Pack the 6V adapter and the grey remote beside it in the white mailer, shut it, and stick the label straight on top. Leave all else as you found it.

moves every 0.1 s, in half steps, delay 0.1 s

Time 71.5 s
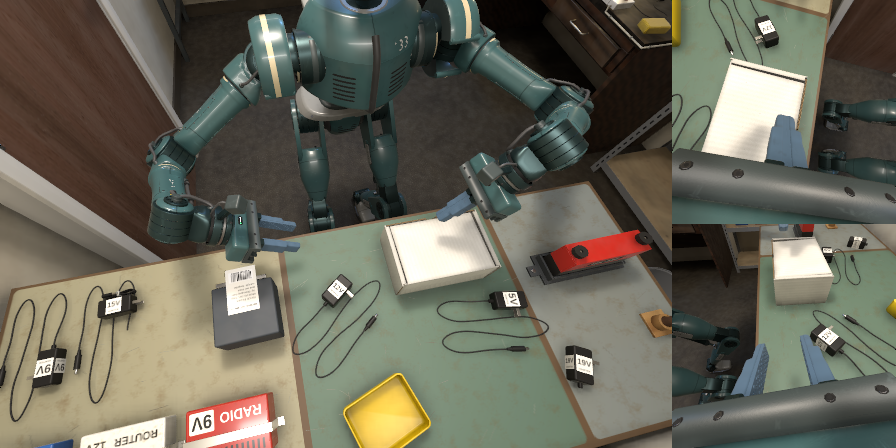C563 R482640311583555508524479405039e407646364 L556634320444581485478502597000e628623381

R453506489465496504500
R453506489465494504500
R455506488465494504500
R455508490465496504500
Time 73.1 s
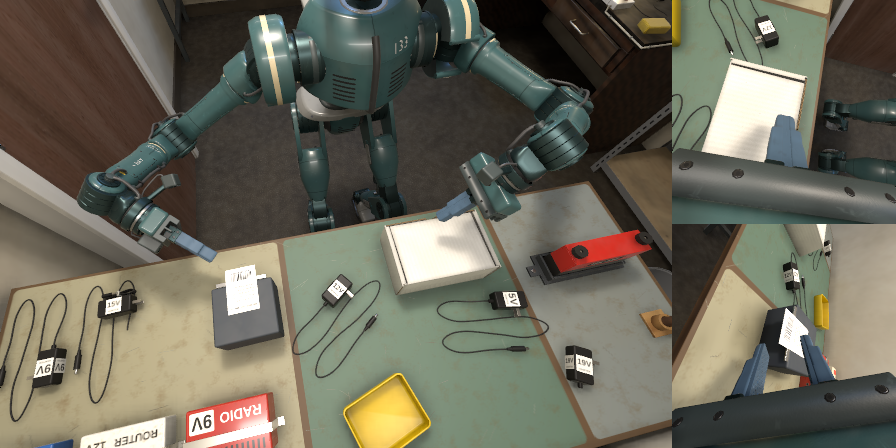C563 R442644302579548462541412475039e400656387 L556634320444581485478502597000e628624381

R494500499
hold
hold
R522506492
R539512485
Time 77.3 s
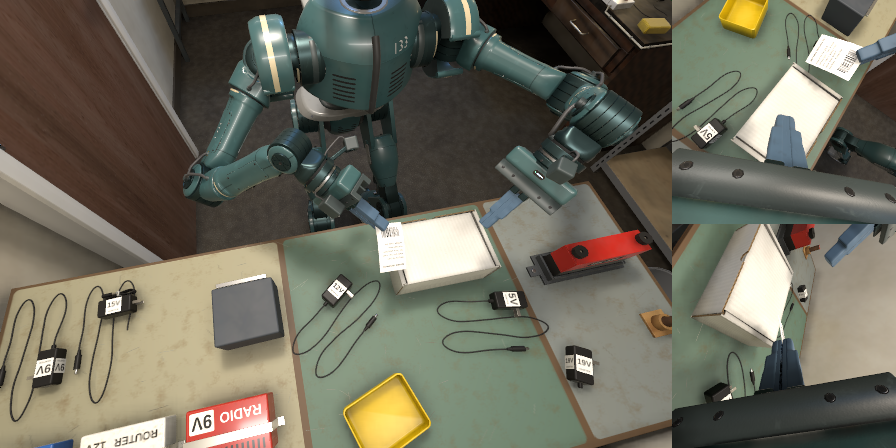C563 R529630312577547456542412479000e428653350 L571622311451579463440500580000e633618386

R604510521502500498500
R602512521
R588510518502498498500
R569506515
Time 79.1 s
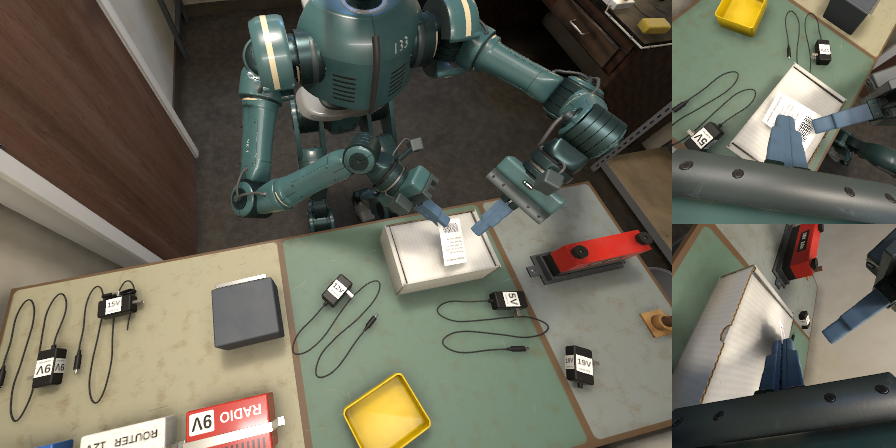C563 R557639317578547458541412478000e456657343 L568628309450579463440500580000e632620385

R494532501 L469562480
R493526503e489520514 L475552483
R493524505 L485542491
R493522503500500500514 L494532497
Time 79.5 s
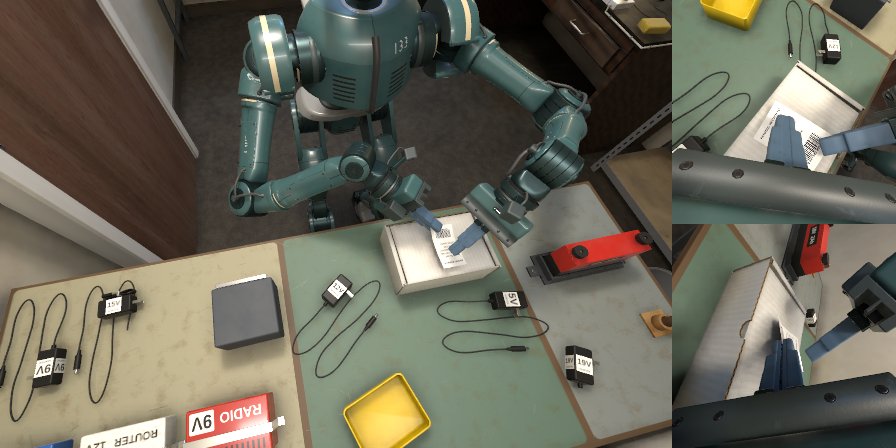C563 R556645318578547457541412478000e453661346 L562641304451579463440500580000e629625382

L500520498
R500500500 L500512500
R502496498 L502510500
R504494499 L500512500
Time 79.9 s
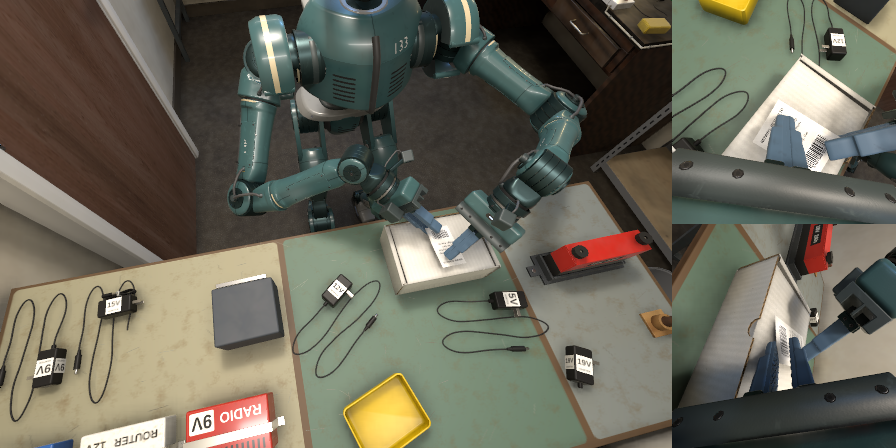C563 R555647318577547457541412478014e451663348 L562645304451579463440500580000e629628382

L500512500
L500510500
R500498500 L500508500
L500510500
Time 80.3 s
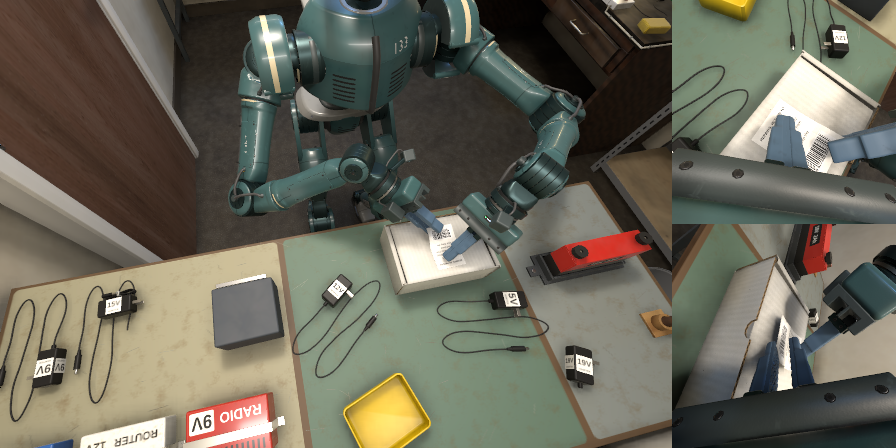C563 R556646318577547457541412478014e452662347 L562647304451579463440500580000e629629383

hold
hold
hold
R485500505
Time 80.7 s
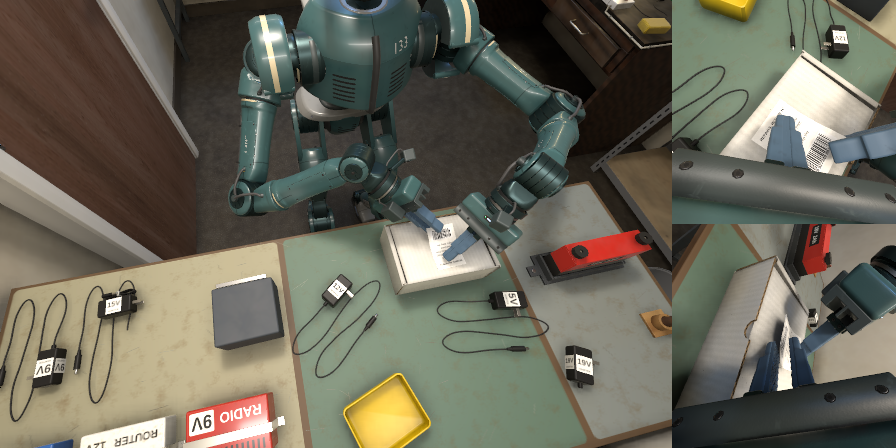C563 R556646318577547457541412478014e452662347 L562647304450578462440501580000e629629383

R471500515500500500536
R464498518
R464492518
R464472520
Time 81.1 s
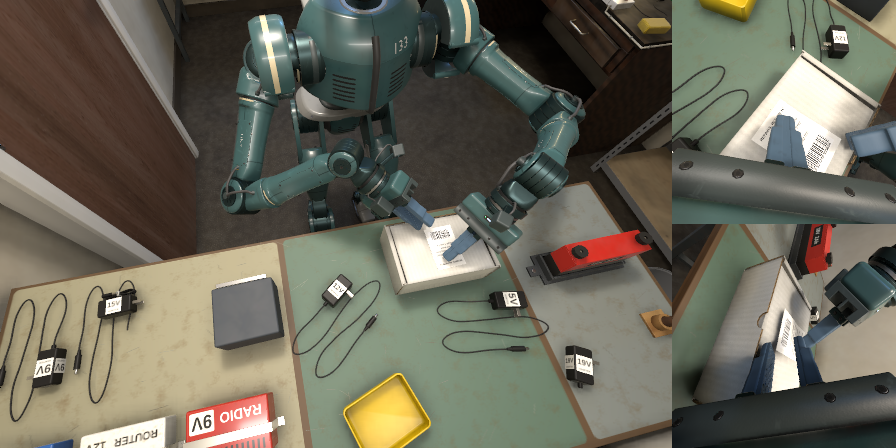C563 R550645321578547457541411478029e447663349 L562647304450578462440501580000e629629383

R462454521 L500508500
R460436521 L500498500
R462430519 L499486504
R466438518 L490484523
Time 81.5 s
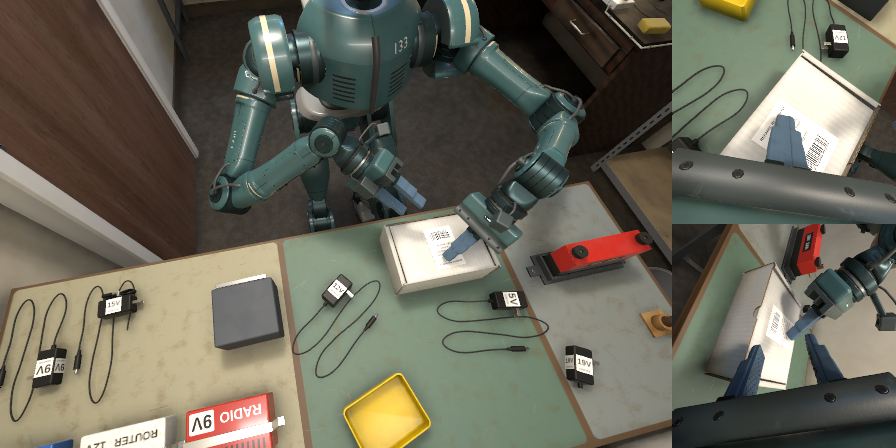C563 R541634326578547457541411478050e442658347 L562647304451579463440500580000e629629383

R475452516 L480492541
R486474508 L484508532
L494518509
L498518500
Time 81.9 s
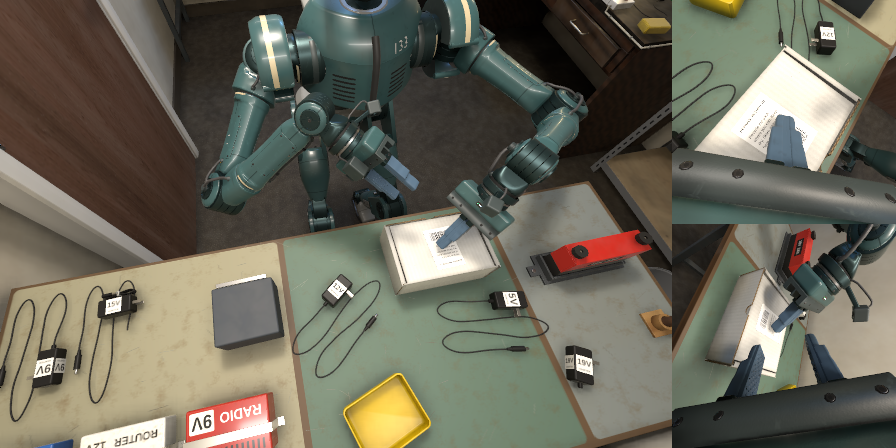C563 R536625329578547457541412478050e440651343 L559646310451579463440501580000e631629385

L500512500
hold
hold
L500498500
L499486504
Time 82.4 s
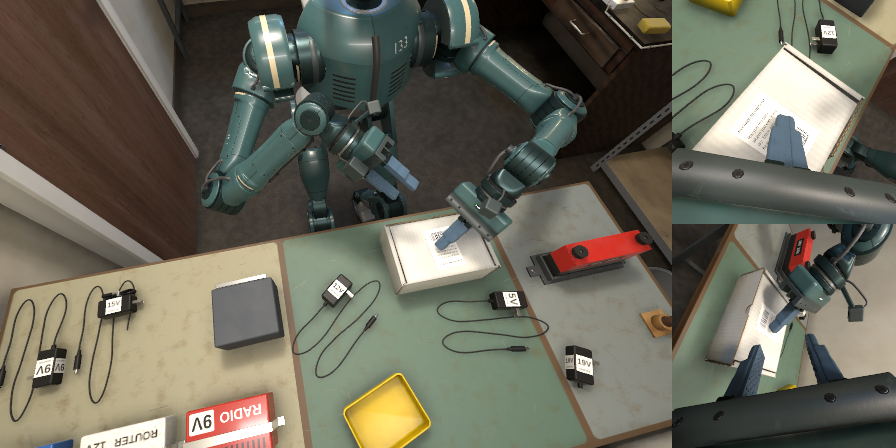C563 R537625328578547457541412478050e440651343 L559647310451578462440501580000e631630385

L489484524
R500498500 L482492543
L488508532
L496518511
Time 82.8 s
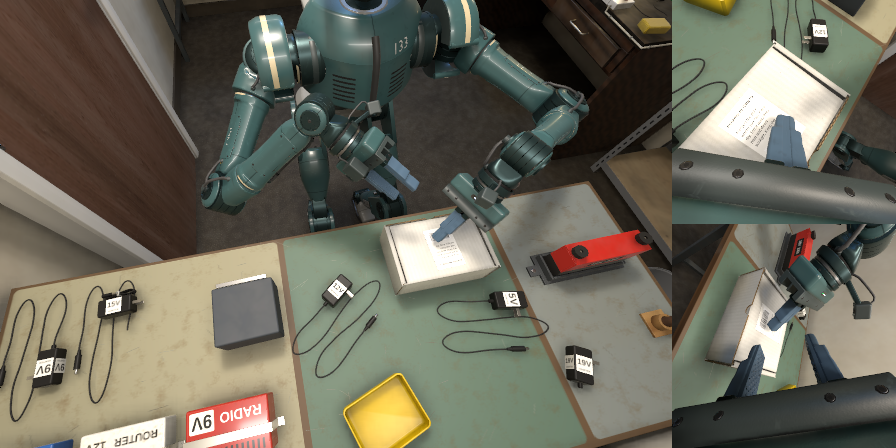C563 R537625328578547457541412478050e440651343 L557645314451579463440500580000e632629386

L498518502
L500512500
hold
hold
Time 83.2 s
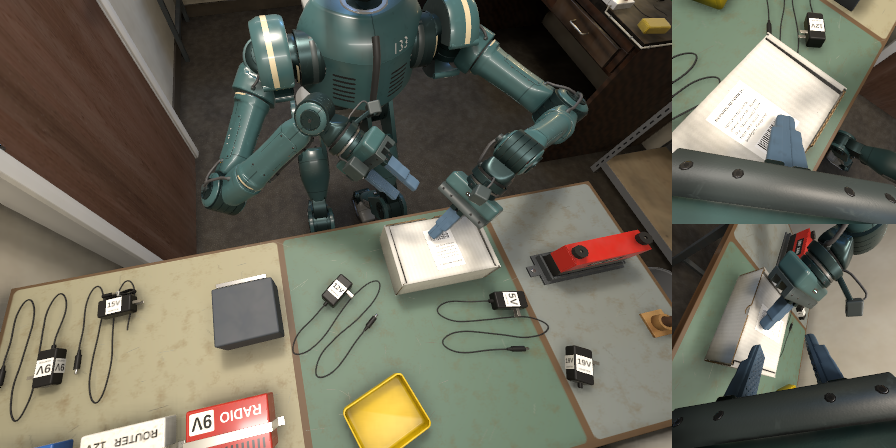C563 R537625328578547457541412478050e441651343 L556648316451578462440501580000e633630387

hold
hold
L502488500502500498540e499486496
Re506504501 L504464503502500498540e501474494
L513436508500500500540
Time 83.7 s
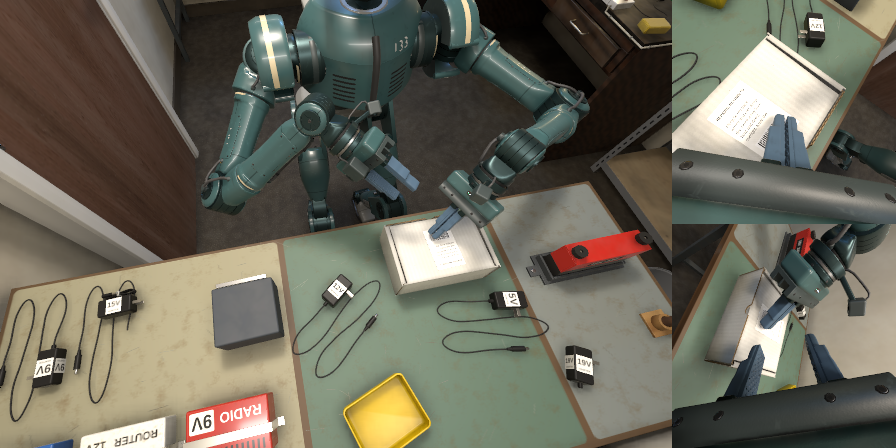C563 R537625328578547457541412478050e440651343 L556646317451579463440500580007e633629387

L523424516500500500540
L531418520500500500540
L533418522
L527430519
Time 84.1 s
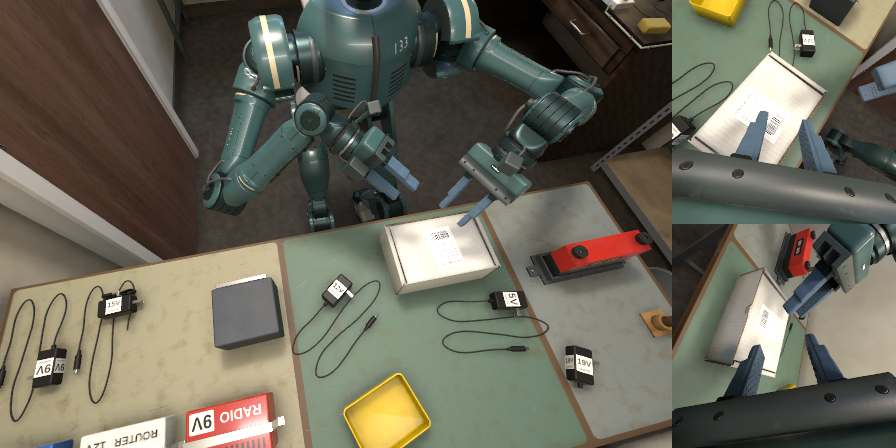C563 R537625328578547457541412478050e441652343 L562629321451579463440500580043e635622388

L522446514
L511470508
L504492503
hold
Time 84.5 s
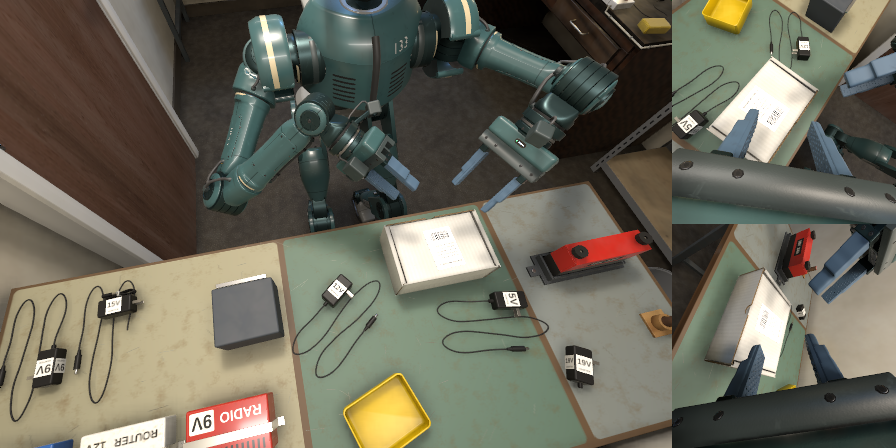C563 R537625328578547457541412478050e441652344 L565619324451579463440500580060e636616390

hold
hold
hold
hold
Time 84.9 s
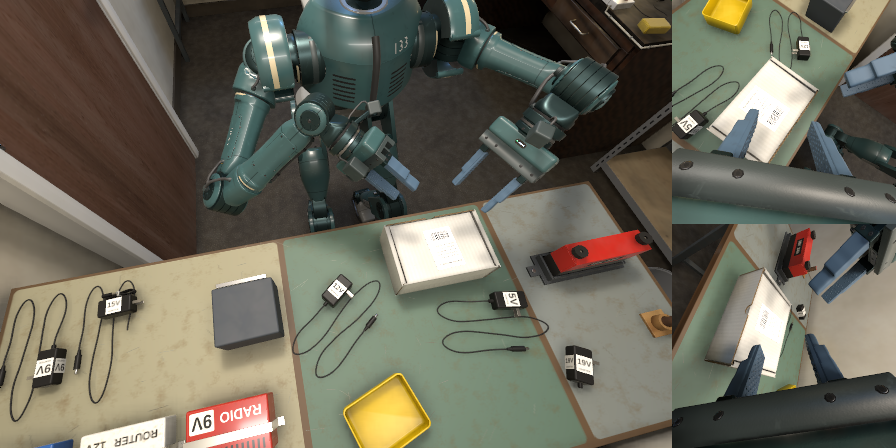C563 R537625328578547457541412478050e441652344 L565619323451579463440500580060e636616390

hold
hold
hold
hold
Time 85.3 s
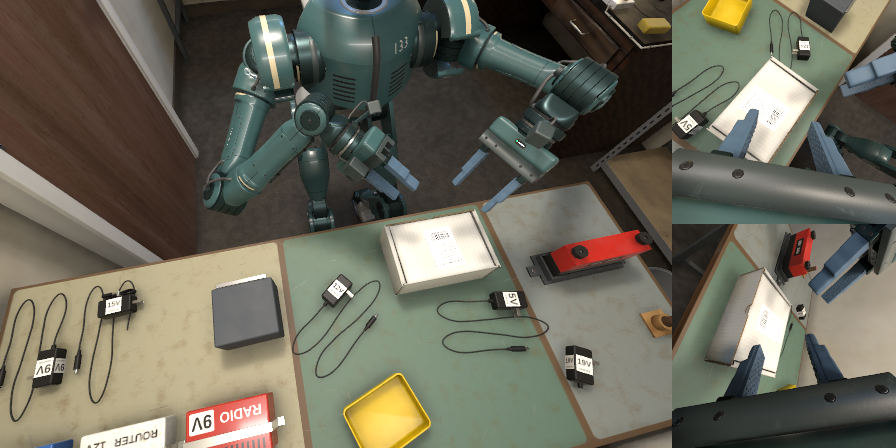C563 R537625328578547457541412478050e441652343 L565619323451579463440500580060e636616390

done
